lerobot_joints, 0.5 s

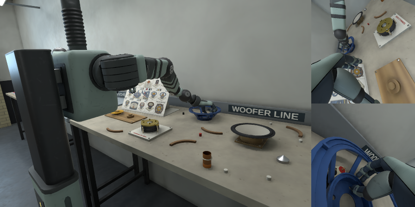R joints 94 -14 13 48 55 3 30, 692 -199 21, 27 -25 -93, 68 -64 36, 16, tips 13 25 104, 20 54 106, 5 54 105, -8 34 56. L joints 146 67 40 121 44 -28 -99, 413 231 173, 1 0 -100, -34 94 -1, 81, tips 13 18 100, 17 -93 103, 3 -97 101, -11 -97 98. Torso joints 743. Base. Camera -250 -655 351, 70 67 -23, 68 -73 -7
{"right_j1.pos": 94.5, "right_j2.pos": -13.9, "right_j3.pos": 13.4, "right_j4.pos": 47.6, "right_j5.pos": 54.8, "right_j6.pos": 2.8, "right_j7.pos": 30.5, "right_grip.pos": 20, "right_thumb_x.pos": 12.8, "right_thumb_y.pos": 24.9, "right_thumb_z.pos": 104.2, "right_index_x.pos": 19.8, "right_index_y.pos": 53.8, "right_index_z.pos": 105.5, "right_middle_x.pos": 4.9, "right_middle_y.pos": 54.0, "right_middle_z.pos": 105.3, "right_ring_x.pos": -8.2, "right_ring_y.pos": 34.1, "right_ring_z.pos": 55.5, "left_j1.pos": 145.9, "left_j2.pos": 67.4, "left_j3.pos": 39.6, "left_j4.pos": 120.8, "left_j5.pos": 43.9, "left_j6.pos": -28.0, "left_j7.pos": -99.0, "left_grip.pos": 100, "left_thumb_x.pos": 12.7, "left_thumb_y.pos": 17.6, "left_thumb_z.pos": 99.8, "left_index_x.pos": 17.2, "left_index_y.pos": -93.1, "left_index_z.pos": 102.5, "left_middle_x.pos": 3.1, "left_middle_y.pos": -96.9, "left_middle_z.pos": 101.4, "left_ring_x.pos": -10.6, "left_ring_y.pos": -97.2, "left_ring_z.pos": 98.4, "t1.pos": 742.9, "forward.pos": 0.0, "left.pos": 0.0, "turn_left.pos": 0.0}

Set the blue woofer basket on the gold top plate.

{"right_j1.pos": 93.8, "right_j2.pos": -13.8, "right_j3.pos": 13.2, "right_j4.pos": 47.1, "right_j5.pos": 54.5, "right_j6.pos": 3.0, "right_j7.pos": 30.5, "right_grip.pos": 21, "right_thumb_x.pos": 11.9, "right_thumb_y.pos": 24.4, "right_thumb_z.pos": 105.1, "right_index_x.pos": 19.8, "right_index_y.pos": 53.4, "right_index_z.pos": 105.2, "right_middle_x.pos": 4.9, "right_middle_y.pos": 54.2, "right_middle_z.pos": 105.4, "right_ring_x.pos": -8.2, "right_ring_y.pos": 34.2, "right_ring_z.pos": 55.5, "left_j1.pos": 145.7, "left_j2.pos": 67.2, "left_j3.pos": 39.6, "left_j4.pos": 120.7, "left_j5.pos": 43.7, "left_j6.pos": -28.0, "left_j7.pos": -98.9, "left_grip.pos": 100, "left_thumb_x.pos": 12.2, "left_thumb_y.pos": 17.1, "left_thumb_z.pos": 100.0, "left_index_x.pos": 18.1, "left_index_y.pos": -96.5, "left_index_z.pos": 100.2, "left_middle_x.pos": 3.2, "left_middle_y.pos": -96.3, "left_middle_z.pos": 101.0, "left_ring_x.pos": -10.6, "left_ring_y.pos": -97.7, "left_ring_z.pos": 98.1, "t1.pos": 742.9, "forward.pos": 0.0, "left.pos": 0.0, "turn_left.pos": 0.0}
